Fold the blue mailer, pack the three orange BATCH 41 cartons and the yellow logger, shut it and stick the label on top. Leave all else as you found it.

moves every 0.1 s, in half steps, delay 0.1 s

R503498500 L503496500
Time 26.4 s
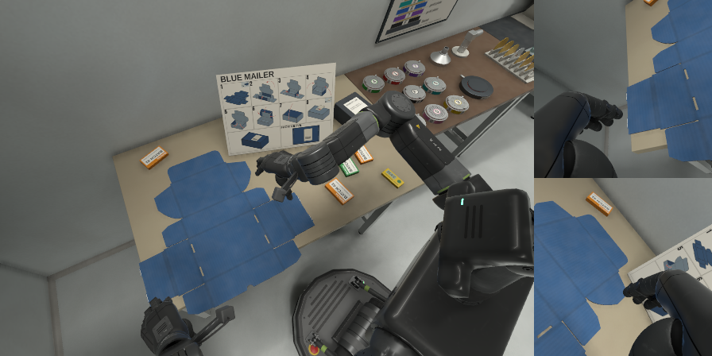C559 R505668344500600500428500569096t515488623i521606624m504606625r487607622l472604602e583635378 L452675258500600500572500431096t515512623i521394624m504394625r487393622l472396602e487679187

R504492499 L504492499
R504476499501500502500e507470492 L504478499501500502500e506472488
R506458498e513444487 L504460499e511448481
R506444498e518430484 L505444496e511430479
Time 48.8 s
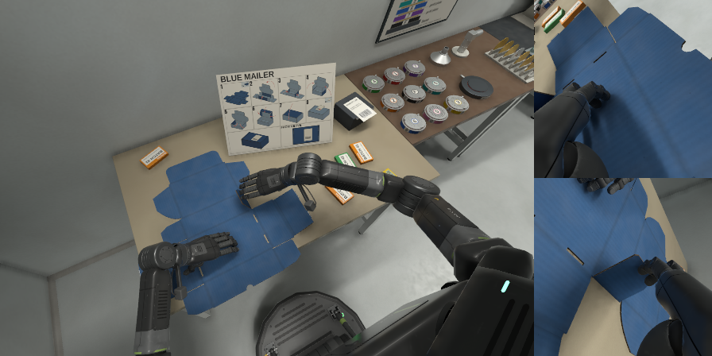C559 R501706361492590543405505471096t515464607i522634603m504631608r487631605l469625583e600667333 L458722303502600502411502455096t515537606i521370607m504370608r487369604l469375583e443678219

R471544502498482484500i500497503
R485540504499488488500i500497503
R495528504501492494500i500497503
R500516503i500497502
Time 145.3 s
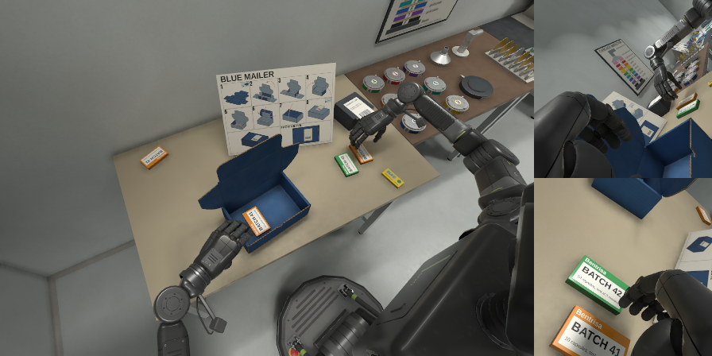C559 R595704408500600500406500465070t515505625i521589625m504589626r487589622l473591609e657658356 L485673304536573557448567447036t515479624i521428625m504428625r487427621l472425609e468662192

hold
R500514497500502500500t500494500i500506500m500506500r500506500l499505498
R500532497
R500546497
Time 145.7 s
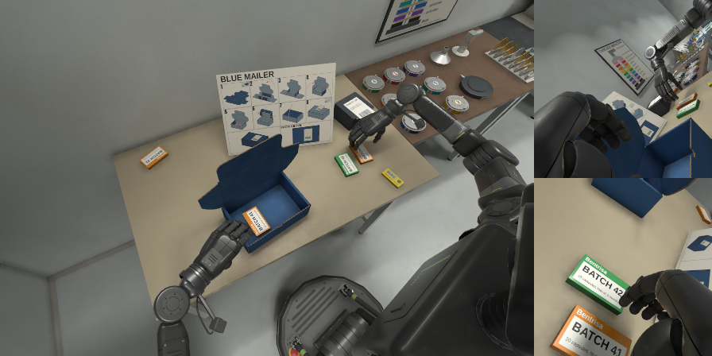C559 R595706408500600500406500466076t515501625i521592626m504592626r487593622l472593608e657658356 L485673304536573557448567447036t515479624i521428625m504428625r487427621l472425609e468662192

R500546497l500501500
R500542497
R500530500l500501500
R499516498
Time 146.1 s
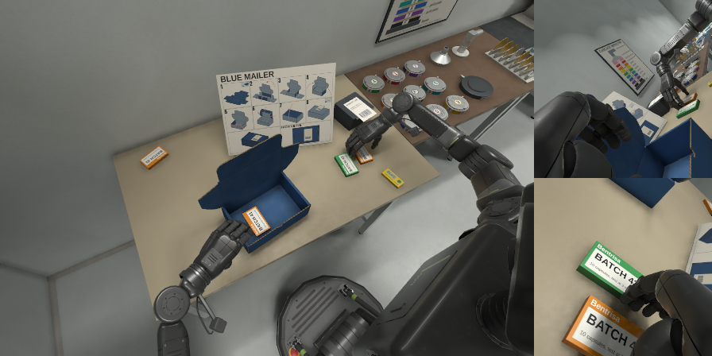C559 R595716408500600500406500466081t515498625i521594625m504595626r487595622l472596607e656662355 L485673304536573557448567447036t515479624i521428625m504428625r487427621l472425609e468662192

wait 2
R500498500
hold
Rt500504500i500495500m500495500r500494500l500495502
Rt500510500i500489500m500489500r500489500l500490503
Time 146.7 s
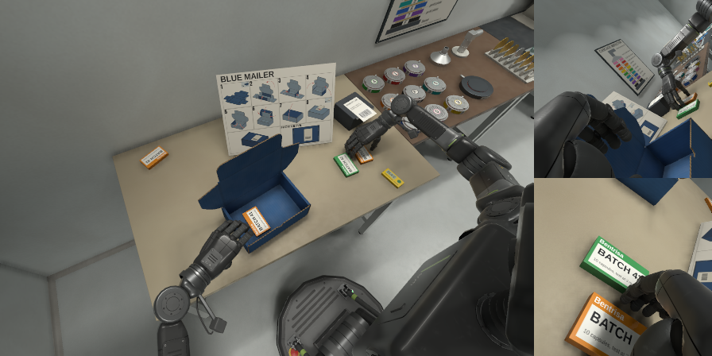C559 R595717408500600500406500466081t515499625i521594625m504595626r487595622l472596607e655663354 L485673304536573557448567447036t515479624i521428625m504428625r487427621l472425609e468662192

Rt500511500i500488500m500488500r500488500l500488502
Rt500510500i500488500m500488500r500489500l500490500
Rt500509500i500495500m500495500r500495500
Rt500498500i500499500m500499500r500496500
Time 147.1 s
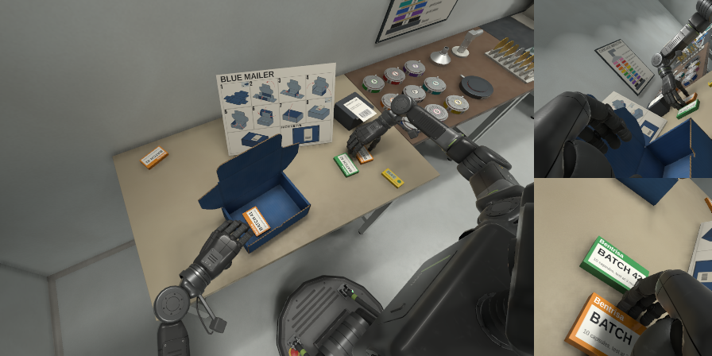C559 R595717408500600500406500466057t515510625i521581625m504582626r487582622l473582610e655663354 L485673304536573557448567447036t515479624i521428625m504428625r487427621l472425609e468662192

Rt500502500i500498500m500499500r500495500l500497500
Rt500507499i500495499m500497499
Rt500511499i500494499m500496499r501498500l500497500
Rr501498500
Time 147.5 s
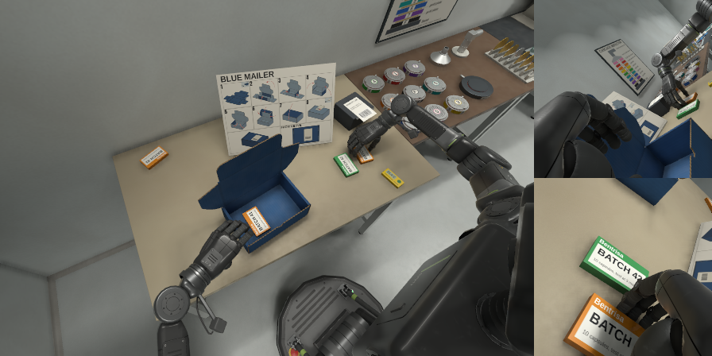C559 R595717408500600500406500466052t516512625i521578625m504579625r487577622l473578609e655663354 L485673304536573557448567447036t515479624i521428625m504428625r487427621l472425609e468662192

R500482500t500512499i500493500m500496500l500497500
R500452500l500497500
R492422493
R478406482500498500500m500496499r500497499e517466509
